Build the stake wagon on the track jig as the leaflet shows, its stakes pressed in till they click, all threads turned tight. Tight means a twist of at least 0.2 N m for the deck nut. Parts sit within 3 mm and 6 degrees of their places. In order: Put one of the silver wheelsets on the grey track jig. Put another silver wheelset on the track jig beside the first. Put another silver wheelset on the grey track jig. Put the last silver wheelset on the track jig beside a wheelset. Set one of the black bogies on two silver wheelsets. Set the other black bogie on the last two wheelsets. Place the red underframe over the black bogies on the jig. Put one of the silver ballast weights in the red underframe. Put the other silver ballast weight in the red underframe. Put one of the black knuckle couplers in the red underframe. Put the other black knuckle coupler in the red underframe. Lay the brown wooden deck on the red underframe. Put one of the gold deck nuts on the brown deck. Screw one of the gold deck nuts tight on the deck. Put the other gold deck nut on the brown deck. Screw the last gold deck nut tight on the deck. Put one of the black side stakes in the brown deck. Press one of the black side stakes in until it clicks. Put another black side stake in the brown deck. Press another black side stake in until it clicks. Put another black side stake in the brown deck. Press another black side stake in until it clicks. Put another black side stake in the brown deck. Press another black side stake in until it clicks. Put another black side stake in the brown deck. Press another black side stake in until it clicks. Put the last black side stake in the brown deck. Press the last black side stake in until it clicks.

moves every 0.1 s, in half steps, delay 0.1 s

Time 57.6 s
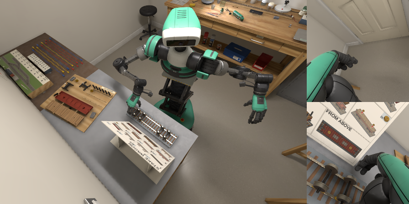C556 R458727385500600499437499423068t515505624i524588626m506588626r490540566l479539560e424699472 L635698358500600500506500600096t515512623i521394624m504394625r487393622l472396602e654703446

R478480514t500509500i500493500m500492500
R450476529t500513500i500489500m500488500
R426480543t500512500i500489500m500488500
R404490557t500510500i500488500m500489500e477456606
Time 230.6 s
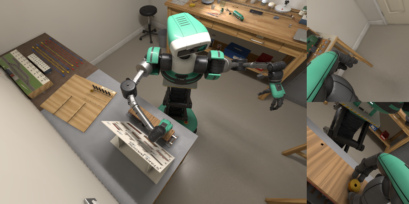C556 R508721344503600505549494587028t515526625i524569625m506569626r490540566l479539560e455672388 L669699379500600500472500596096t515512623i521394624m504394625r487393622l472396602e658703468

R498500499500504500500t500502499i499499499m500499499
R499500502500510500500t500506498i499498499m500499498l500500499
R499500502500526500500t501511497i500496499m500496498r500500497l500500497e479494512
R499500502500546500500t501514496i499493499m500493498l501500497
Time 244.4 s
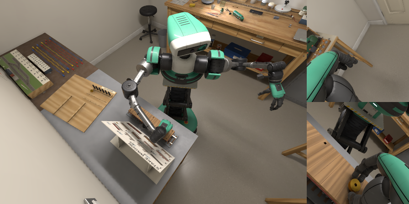C556 R508721344503600505543494590028t515526624i524569625m506568625r490540566l479539559e457672388 L669698379500600500472500596096t515512623i521394624m504394625r487393622l472396602e658703468

R500500500500502500500t500504500i500496500m500495500
hold
R497500500501504498500i500496500
R497498500500510500500t500499500i499500500m500499500
R499500502500526500500t500505498i499498499m500497498r500500499l500500499e478496511
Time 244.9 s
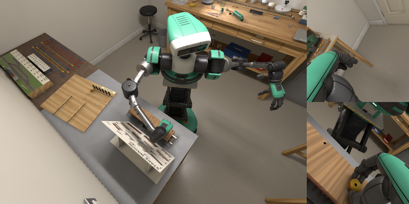C556 R508721344503600506544494589021t515529624i524565625m506565626r490540566l479539559e457672388 L669699379500600500472500596096t515512623i521394624m504394625r487393622l472396602e658703468

R499500502500546500500t501511497i499495498m500494497r500500497l501500497
R499500502500576500500t501514496i499493498m500493497
R499500502500600500500r500500497l501501497e410498562
R498498503498616499500t502513496m500493497r500500497
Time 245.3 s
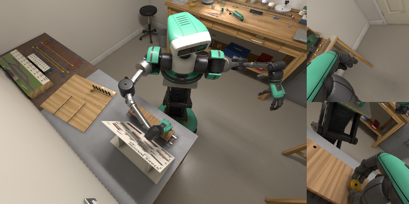C556 R508721344503600505563494577019t515530623i523564625m506564625r490540564l479539557e449672392 L670699379500600500472500596096t515512623i521394624m504394625r487393622l472396602e658702468

R498498503498618499500t502514496i499493498m500492497r500500497l500500498e408488587
R499498504498618499500r500500497l500500498
R502498504498616499500r500500497l500500498e437472583
R502498504498606499500e459456566
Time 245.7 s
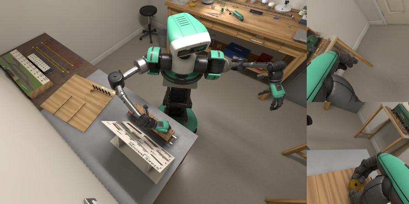C556 R507722344505600501600495501018t515531623i523564625m506564625r490540560l479540554e432670407 L669698379500600500472500596096t515512623i521394624m504394625r487393622l472396602e658703468

R502498504498592499500r500501498l500501498
R503496502498582499500e487452532
R505498503498580499500
R505498503500578500500r499501499l500501499e500482503
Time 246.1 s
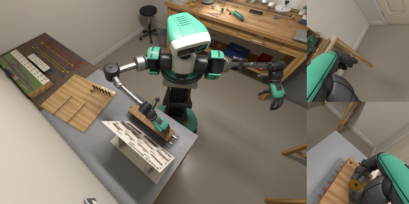C556 R507722344504600498579496439018t515530623i523564625m506564625r490541557l479541552e426662418 L669698379500600500472500596096t515512623i521394624m504394625r487393622l472396602e658703468

R505496503500580500500
R504498501499588502500
R504496501499598502500r500502499
R504496498499608502500e557478430
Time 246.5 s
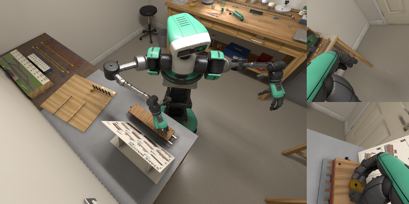C556 R508722345502600497535496406018t515530623i523564625m506564625r490541556l478542551e428659416 L669698379500600500472500596096t515512623i521394624m504394625r487393622l472396602e658703468

R504496498499614502500
R505496496498618503500e596476408
R502498497499620504500
R502498497500620503500e604494424
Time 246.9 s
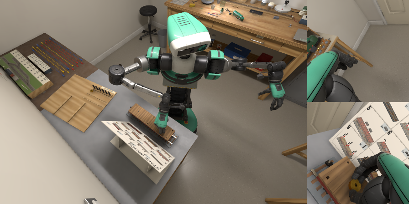C556 R508722345499600496461496408018t515530623i523564625m507563625r490543556l478542551e440655402 L669698379500600500472500596096t515512623i521394624m504394625r487393622l472396602e658703468

R504498498500618503500e606480440
R504498498502618504500e618454458
R501498498502618504500e607458470
R501498498500600503500
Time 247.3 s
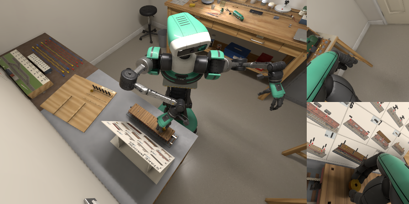C556 R508722345496600499406496465018t515530623i523564625m507563625r490543556l478542551e461651390 L669698379500600500472500596096t515512623i521394624m504394625r487393622l472396602e658703468

R500498497500574503500
R498498499502542501500e521510491
R500498500500518500500t504514496
Rt504513497i499495499m499493498
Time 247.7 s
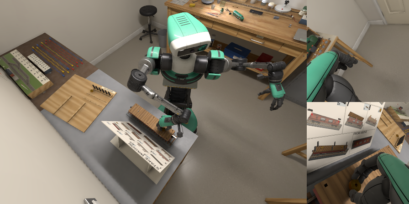C556 R508722344495600502401495516018t514530623i523564625m507564625r490543556l478542551e471651386 L670699379500600500472500596096t515512623i521394624m504394625r487393622l472396602e658703468

Rt503509498i500496500m499495499
Rt503511497i499495499m500494498
Rt502512496i499493498m500493497
Rt502511497i499494498
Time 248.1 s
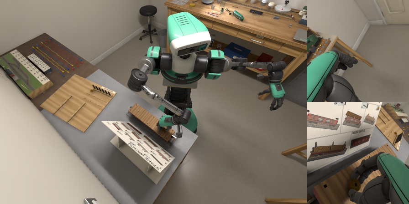C556 R508722344495600501402495520019t516531624i524565625m506564626r490543556l478542551e472650386 L669699379500600500472500596096t515512623i521394624m504394625r487393622l472396602e658702468

R500498500500498500500t501505499i500498499m500497499
R501498498499494502500t500499500i500501500m500501500
R501498498499478502500t500499500i500502500m500502500
R500498500500458500500t500498500i500502500m500502500
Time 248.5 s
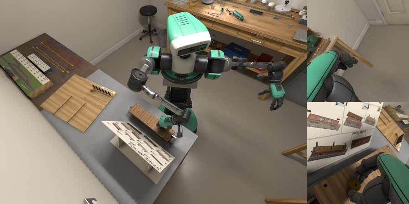C556 R508722344494600501402494517021t516529624i524566625m506565626r490543556l478542551e472650386 L669698379500600500472500596096t515512623i521394624m504394625r487393622l472396602e658702468

R499498502500426500500t500498500i500502500m500502500
R499500502500398500500i500502500e447470531
R500498503500382500500
R499498504500378500500m500501500r500499501l500500501e416474554
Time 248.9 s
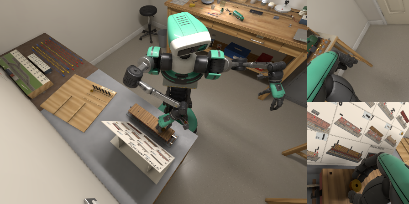C556 R508722344494600498408494462025t515528624i524568625m506568626r490543556l478542551e465646390 L670699379500600500472500596096t515512623i521394624m504394625r487393622l472396602e658702468

R499496504500378500500t500499500r500498504l500499504
R498498503501378498500t500498500l500499503e397498574
R498498503501378498500r500497504l501498505
R497500500500378497500r500499505l500500503e403526583
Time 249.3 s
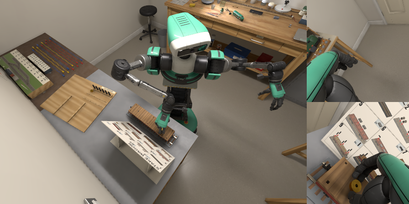C556 R508722344497600496457495410027t515527624i524568625m506568626r490541559l478541554e447643402 L670699379500600500472500596096t515512623i521394624m504394625r487393622l472396602e658703468

R497500500498390499500l500500503
R496498499500406497500r500501503
R496500499501418498500r500500502l500500502
R496500495500428497500r500500502l501500501e474528523
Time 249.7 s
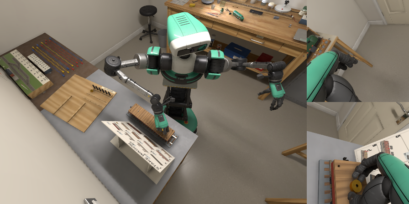C556 R508722345500600495531496405028t515526624i524568625m506568626r490540564l478540557e432648415 L669698379500600500472500596096t515512623i521394624m504394625r487393622l472396602e658703468

R496500495500438497500
R498500496501460498500l501499501
hold
R500500500
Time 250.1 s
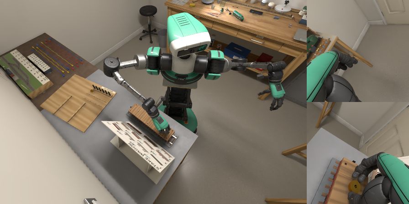C556 R508721344503600496569495427028t515526624i524568625m506568626r490540566l479540559e428652418 L669698379500600500472500596096t515512623i521394624m504394625r487393622l472396602e658703468

hold
hold
R496502499500500497500t500503500i500496500m500495499
Rm500494499
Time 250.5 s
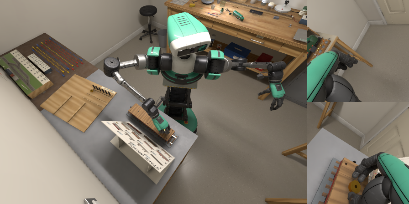C556 R508721344503600496569495427028t515526624i524568625m506568626r490540566l479539559e428653418 L669698379500600500472500596096t515512623i521394624m504394625r487393622l472396602e658703468

R496502499498502499500i500496500m500495500
Rt500501500i499500500m501500500
R500500500500504500500t500509498i499497499m500497498r500500498l500500499
R500500500501506498500t501514496i499494498m500494497r500500497l500500497
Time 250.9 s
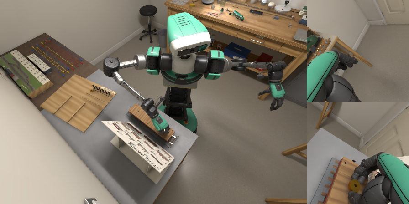C556 R507722344504600496568494427022t516527624i523565625m507564625r490540566l479539559e428653419 L669698379500600500472500596096t515512623i521394624m504394625r487393622l472396602e658703468

R500500500500520500500r500500497l501500497
R502498501500538500500t502515496i499493498m499493497r500500497
R503498502500558500500t502516496i499492498m499492497r500500497l501501498
R504498501500572500500t503518494i499491497m499491496r500500497l500500498
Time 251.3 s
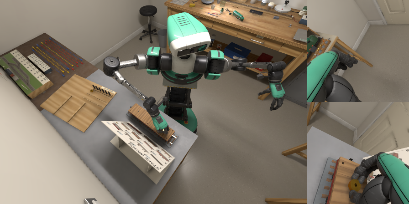C556 R507722344504600495554494416019t514530623i523564625m506563624r490540562l479539556e428652418 L669698379500600500472500596096t515512623i521394624m504394625r487393622l472396602e658703468

R503498500500582500500t504520493i499490497m500490496r500500497l500500498
R503498500500584500500t505522492i498490497m500489495r500500497l500500498
R503498500500584500500t506523492m500488495l500501498e550478447
R503498500500580500500t506525491i498487496m499486494r500501498l500501498
